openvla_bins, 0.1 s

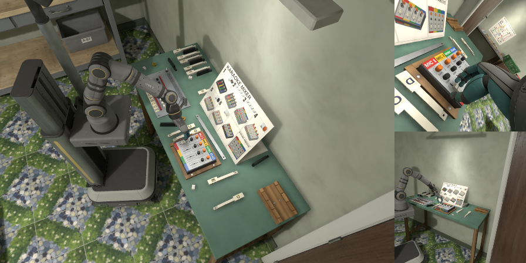R -65 14 1342, 0 52 85, 50 74 -45, 22, tips 11 22 104, 20 56 105, 5 56 105. Base. Camera 1247, 1 -51 -86

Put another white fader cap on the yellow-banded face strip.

130 112 137 128 123 120 104 128 128 128 128 128 128 129 128 128 128 128 128
